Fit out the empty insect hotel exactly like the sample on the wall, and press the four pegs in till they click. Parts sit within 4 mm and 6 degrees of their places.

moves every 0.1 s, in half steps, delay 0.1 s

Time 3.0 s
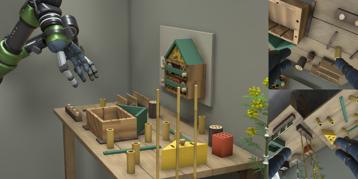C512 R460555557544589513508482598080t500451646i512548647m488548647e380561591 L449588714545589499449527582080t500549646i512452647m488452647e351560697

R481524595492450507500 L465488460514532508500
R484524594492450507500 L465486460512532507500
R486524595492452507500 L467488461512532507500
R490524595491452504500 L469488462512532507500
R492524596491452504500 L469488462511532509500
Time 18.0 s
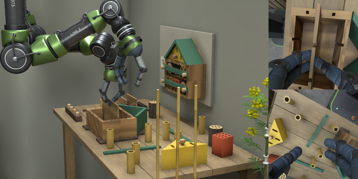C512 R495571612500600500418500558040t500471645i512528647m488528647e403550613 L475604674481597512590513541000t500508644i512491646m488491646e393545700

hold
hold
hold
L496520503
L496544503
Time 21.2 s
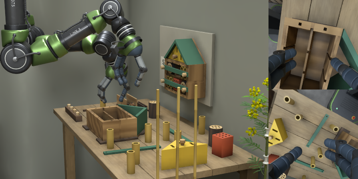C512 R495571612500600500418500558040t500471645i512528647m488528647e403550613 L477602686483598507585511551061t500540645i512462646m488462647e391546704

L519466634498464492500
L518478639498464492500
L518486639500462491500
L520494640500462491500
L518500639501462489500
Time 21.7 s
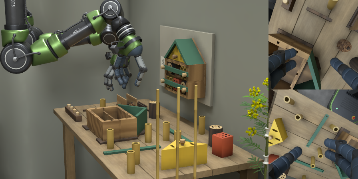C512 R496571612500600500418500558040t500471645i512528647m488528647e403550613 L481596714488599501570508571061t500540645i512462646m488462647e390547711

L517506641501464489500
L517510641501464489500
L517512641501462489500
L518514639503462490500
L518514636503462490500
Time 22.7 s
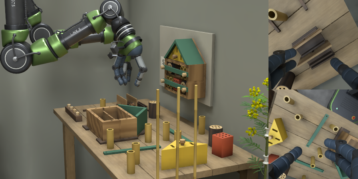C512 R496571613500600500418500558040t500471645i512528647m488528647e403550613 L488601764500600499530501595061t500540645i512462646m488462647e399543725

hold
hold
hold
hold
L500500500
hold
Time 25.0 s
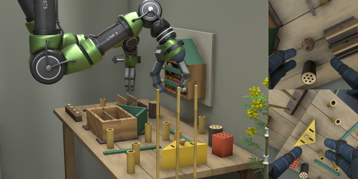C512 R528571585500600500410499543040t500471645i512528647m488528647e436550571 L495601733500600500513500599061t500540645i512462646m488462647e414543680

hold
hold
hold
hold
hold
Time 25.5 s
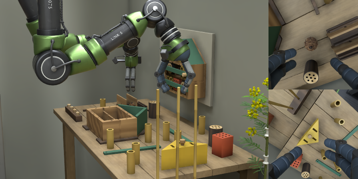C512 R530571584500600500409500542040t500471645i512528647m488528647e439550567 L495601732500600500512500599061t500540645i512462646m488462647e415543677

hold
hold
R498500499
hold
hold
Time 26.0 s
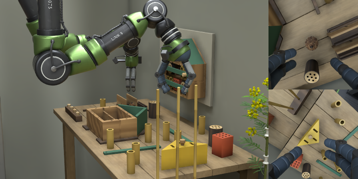C512 R530571583500600500409500542040t500471645i512528647m488528647e439550567 L496601731500600500512500599061t500540645i512462646m488462647e415543677

L497528498
R498498499 L496556495
L497572494
L496566495
L497544496
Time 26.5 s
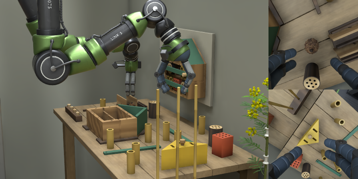C512 R530571584500600500409500542040t500471645i512528647m488528647e439550568 L496608731500600500512500599061t500540645i512462646m488462647e416543677

L497522498
hold
hold
hold
hold
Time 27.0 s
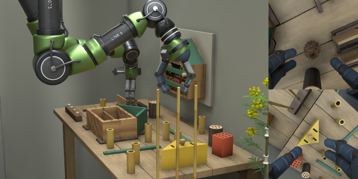C512 R530571584500600500409500542040t500471645i512528647m488528647e439550568 L495613730500600500512500599061t500540645i512462646m488462647e416543677

R502504501500516500500t500505500i500495500m500495500 L498528499t500495500i500505500m500505500
R503512502502530501500 L499558497
R506520506502542501500t500501500i500499500m500499500 L499574497t500495500m500505500
R508526507501546503500t500504499i500496499m500496499 L499570497t500495500i500505500m500505500
R508530507501548503500t500502500i500498500m500498500 L499548497t500495500i500505500m500505500
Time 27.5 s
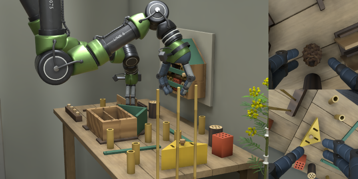C512 R531573584499600501417499556033t500475645i512525647m488525647e440550568 L496622730500600500512500599052t500535645i512466646m488466647e418542677

R509534505501548503500t500506499i500495499m500495499 Lt500495500i500505500m500505500
R507536504502548501500t500509497i500493498m500493498 Lt500495500i500505500m500505500
R507538504502548501500t500499500i500501500m500501500 Lt500495500i500505500m500505500
R507540504502548501500t500496501 Lt500495500i500505500m500505500
R508540507502548501500 Lt500499500i500501500m500501500
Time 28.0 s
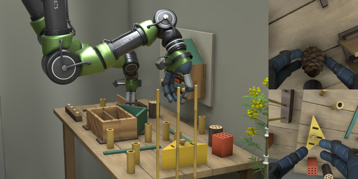C512 R533581585498600503440497580022t500481644i512520645m488520645e445550570 L496627730500600500512500599040t500529646i512472647m488473647e420541678

R508544507502548501500i500502501m500502501 Lt500496499i500503499m500503499
R508544507502548501500 Lt500491497i500506498m500506498
R509546505502548501500 Lt500488497i500508498m500509498
R507548504502548501500 L498496499t500489497i500508498
R507550504504548500500 L497480496i500509498m500509498
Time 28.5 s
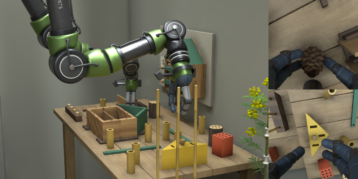C512 R535590587499600504470495595030t500476645i512523647m488523647e450550571 L496627730500600500512500599037t500527645i512473646m488473647e420541678

R506552506504548500500 L496458491500498500500
R506556506503548499500 L490430476500492500500
R506560506503548499500 L485406457500486500500
R505566503503544499500 L478398433500480500500
R503566502503536499500 L472402411498474499500
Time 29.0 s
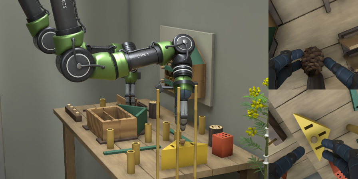C512 R537602588501600507504493600030t500476645i512523647m488523647e455550573 L495615726500600500507500600037t500527645i512473646m488473647e415543675

R502548501 L466418389498470499500
R500526500500512500500 L462436375498466499500
R498508499500504500500 L460456367499462502500
R497502501 L457474364499460502500
L458494362499460502500
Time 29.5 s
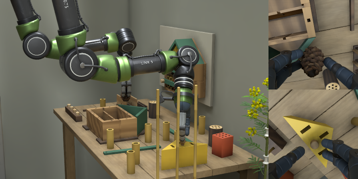C512 R538609588501600507517493598030t500476645i512523647m488523647e458549574 L488601703501600500485500599037t500527645i512473646m488474647e406547667

L458510366499462502500
L467524387499468502500
L472532415499474502500
L483526449
hold
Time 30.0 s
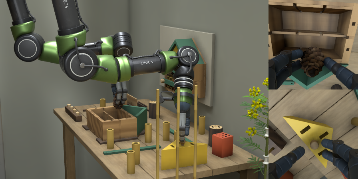C512 R538609588501600507517492598030t500476645i512523647m488523647e458549574 L482604680501600501463499593037t500527645i512473646m488474647e402548662

hold
L497502498497498501500
hold
hold
hold
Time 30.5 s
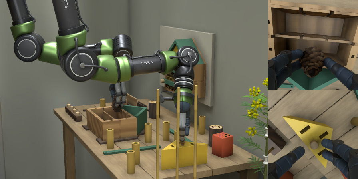C512 R538609588501600507517492598030t500476645i512523647m488523647e458549574 L481605678500600500461500592037t500527645i512473646m488474647e402548661

L499500502496500503500
L500502500494500503500
hold
L498504499
L497508501
L497516501
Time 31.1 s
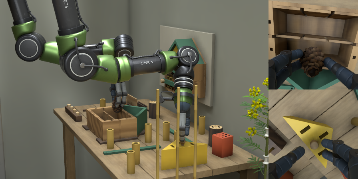C512 R538609588501600507517492598030t500476645i512523647m488523647e458549574 L482606678499600497461502592037t500527645i512473646m488474647e403548661

L497534501
L498554499
L498572499
L498582499
L497572501
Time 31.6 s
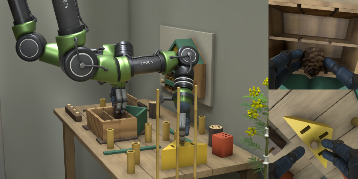C512 R538609588501600507517492598030t500476645i512523647m488523647e458549574 L482614678498600497461502592037t500527645i512473646m488474647e403548661

L496556500
L497532501
hold
hold
hold
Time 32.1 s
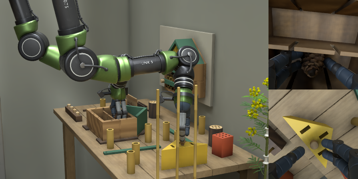C512 R538609588501600507517492598030t500476645i512523647m488523647e458549574 L482625678498600497461502592037t500527645i512473646m488474647e405548662

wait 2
Lt500495499i500504499m500505499
L498498499t500501500i500501500m500501500
Lt500502500i500498500m500498500
L498496499t500503500i500497500m500497500
L497482501t500503500i500496500m500496500
L497468501t500504500i500495500m500495500
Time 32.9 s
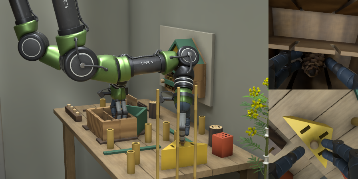C512 R538609588501600507517492598030t500476645i512523647m488523647e458549574 L482624678499600497461502592041t500529645i512472646m488472647e405548661

L497470501i500497500
Li500498500
hold
hold
hold
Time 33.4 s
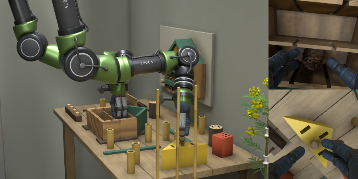C512 R538609588501600507517492598030t500476645i512523647m488523647e458549574 L482620678499600497461502592049t500533645i512468646m488467647e404548661

R497520498t500504500i500495500m500495500 L490482501501492487500t500492500i500508500m500509499
R495536497 L481468501501484473500t500489500i500512500m500512499
R495536497t500504500i500495500m500495500 L475458504503476463500t500489500m500512500
Rt500504500i500495500m500495500 L472456505501472457500t500493499i500506499m500506499
R496506500t500504500i500495500m500495500 L475456507501470457500t500498500i500502500m500501500
Rt500504500i500495500m500495500 L477460508498468458500t500493498i500506499m500505499
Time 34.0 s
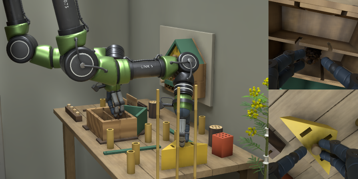C512 R537614588501600507517492598020t500481645i512518647m488518647e458549574 L479615678516599499452509587027t500522645i512479646m488479646e393550661

Rt500504501i500495500m500501500 L481462510497468460500t500484494i500513496m500512496
Rt500504501i500495500m500502500 L480464512494466462500t500499500i500501500m500501500
Rt500504500i500494500m500502500 L481462513492464466500t500505502i500497501m500498501
Rt500506500i500499500 L482460515489462471500
Rt500507497i500494497m500494498 L483460518485458478500t500505502
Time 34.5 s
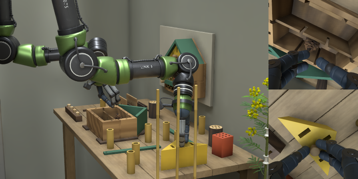C512 R537615588501600507517492598012t500486646i512513647m488517647e458549574 L476607680542591504438526574016t500516643i512484645m488483645e377550661

Rt500518491i500486493m500484494 L486462520483456481500
Rt500525484i500478488m500476489 L486464522481456485500
Rt500519489i500486493m500480491 L488466521481456485500
Rt500518490i500495498m500477490 L489468524478456486500
R497496501t500516492i500495498m500478491 L489470524478456486500
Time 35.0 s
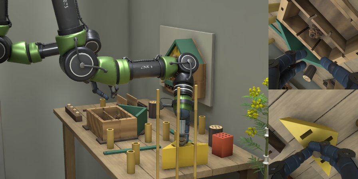C512 R537615588502600508517492598000t500492643i512499641m488517647e458549574 L474599684553585508424543549023t500521645i512481646m488481646e372550660

R496486503501502494500 L491474525478456486500
R494472506503504486500 L493474524478456486500
R490464510507506472500 L493476524477456487500
R488460514510508462500 L495476525477456487500
R483460518513510457500 L494478527476456489500
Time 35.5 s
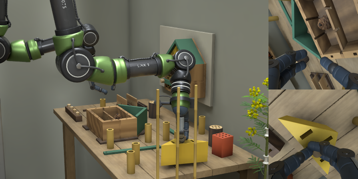C512 R537612589508599509518490598000t500492643i512499641m488517647e454550573 L472594689558581513419556517023t500521645i512481646m488481646e371550658

R481458521514512455500t500518491i500493497m500475489 L496480528478456490500
R478454531517516457500t500521488i500491495m500472487 L496480528476456489500
R474448543523518460500t500523486i500489493m500470485 L499482527476456489500
R470440557529522468500 L499484527475456491500
R464436567534526476500i500490494 L500484528475456491500
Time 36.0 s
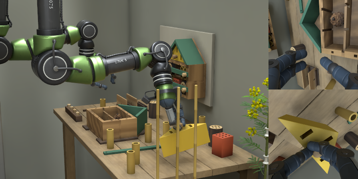C512 R534603594538591517521474594000t500492643i512498641m488517647e438550567 L472590695559578518424562482023t500521645i512481646m488481646e373550657

R463436573537528484500t500522488m500469485 L500486528475456491500
R461442577540528490500 L500486528476456489500
R459446580541528496500 L500488528476456489500
R457450584542528503500 L499488530478456490500
R456454586542526507500 L502490529476456489500
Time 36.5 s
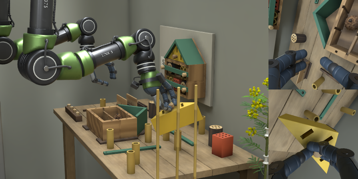C512 R527591609553580529533449579000t500493643i512498640m488517647e431549561 L472587701558578524439561450023t500521645i512481646m488481646e376550658

R456458586542524510500 L502490529476456489500
R458462587542524515500 L504492530475454491500
R458466587540524518500 L504492530475456491500
R460468588538524522500 L504492530477456492500
R462474584535524524500t500521489m500468484 L503494527477458492500
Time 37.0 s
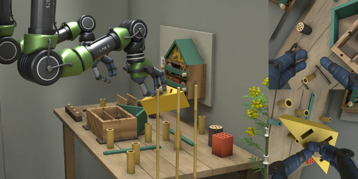C512 R519582627554574541550433554000t500493643i512498640m488517647e433550561 L473585707555578528463554424023t500521645i512481646m488481646e378550658

R470480561526516519500 L503496520483470493500
hold
R493496512506502506500 L499498502497494498500
hold
hold
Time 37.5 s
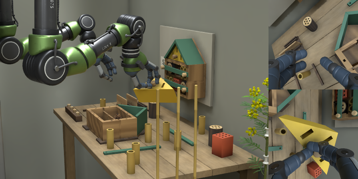C512 R514579639551573546563432537000t500493643i512497640m488517647e436550562 L474585711553579530480546413023t500521645i512481646m488481646e380550659

hold
hold
R485492526511508509500 L501498510494486499500
R473488556520516518500m500468483 L503498520486472497500
R462486580526524526500 L505496528479460493500
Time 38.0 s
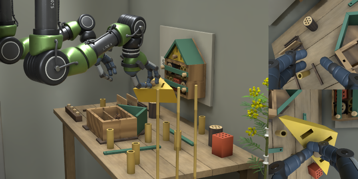C512 R513579641550573547566433534000t500493643i512497640m488517647e437550563 L474585712552580531484545412023t500521645i512481646m488481646e380550659

R459490589526526531500 L507498529476456493500
R458492591524528534500 L508498530475456495500
R458498591521528537500 L508500530475456495500
R458502591515528538500 L510500531475456495500
R459510589509528542500 L508502530477454496500
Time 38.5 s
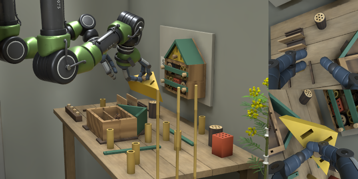C512 R505578659543575550584446510000t500493643i512497640m488517647e442550568 L476585718545583532513530405023t500521645i512481646m488481646e383550662

R460518588503528540500 L510502531476454498500
R463524582494528540500t500520489m500467482 L510502531476454498500
R470528570484524537500 L510504531475456500500
R476526555474520534500 L510504531477456501500
R484524541469516531500 L513506530477454501500
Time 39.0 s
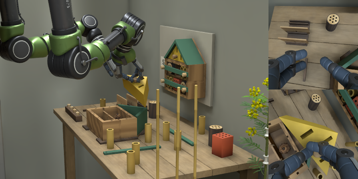C512 R497582675530587540595471493000t500492643i512497640m488517647e450549580 L478586725536588531543513411023t500521645i512481646m488481646e387550665

R486524533464514528500 L511506529478454502500
R489524528460512526500 L514508528478454502500
R491528525458512525500 L514508528479454504500
R493530521460510521500 L515510531479454504500
R495532518464508519500 L515510531479454504500
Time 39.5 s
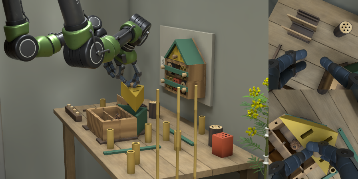C512 R495588682515598513599487489000t500492643i512497640m488517647e460545597 L480588731525593526569501428023t500521645i512481646m488481646e391550670

R494522510477506512500 L515514531479454504500
L516514529481454505500
R497502498496502503500 L517516530483452506500
Rt500520490m500467481 L517516530483452506500
L519518531482452508500
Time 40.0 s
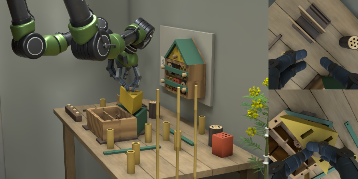C512 R494592684508600499599492487000t500492643i512497640m488517647e464540606 L483591738514597519589496455023t500521645i512481646m488481646e397548675

L519520531483454509500
L521522532482454511500
L521524532483454514500
L524526532482454515500
R499498497 L525528530484456516500
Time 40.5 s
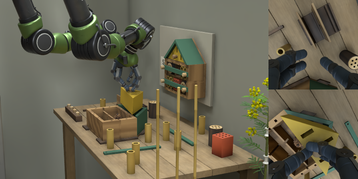C512 R494592684508600499599492487000t500492644i512497640m488516646e464540606 L487596745502600508599499486023t500521645i512481646m488481646e404545682

L526534531487454515500
L528540532489454512500
L531548536493452508500
L534556537498452503500
L534564533500456500500
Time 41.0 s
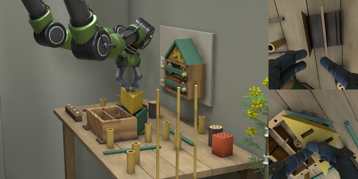C512 R494592684508600499599492487000t500492644i512497640m488516646e464540606 L493605752492600497598509519023t500521645i512481646m488481646e415539691

L531566527503462499500
L519548515503476499500
L509526508
L502506501
L499500497501498498500
